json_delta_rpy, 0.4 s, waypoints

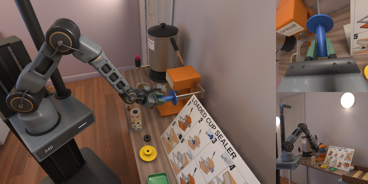R 396 457 995, 37 78 -50, 80 -55 -26, 26. Base. Camera 783 -74 1585, -55 54 -63, 73 68 -6

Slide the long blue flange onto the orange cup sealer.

{"arm": {"position": {"x": 51.7, "y": 74.2, "z": 0.6}, "rotation": {"roll": 0.0, "pitch": 0.0, "yaw": -0.2}, "grip": 0.21}, "base": {"forward": -0.1, "left": 0.0, "turn_left": 0.0}}
